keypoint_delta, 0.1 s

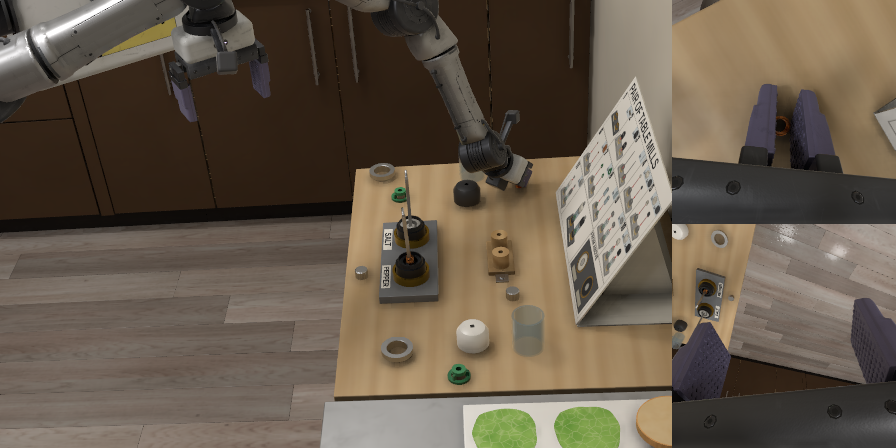R -222 664 1273, 0 100 0, -89 0 -45, 94. L 249 1260 1928, 49 70 51, 72 0 -69, 14. Base. Camera 2127, -6 57 82, 99 11 0

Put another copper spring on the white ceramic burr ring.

L498492500495500503505500494 B500500500
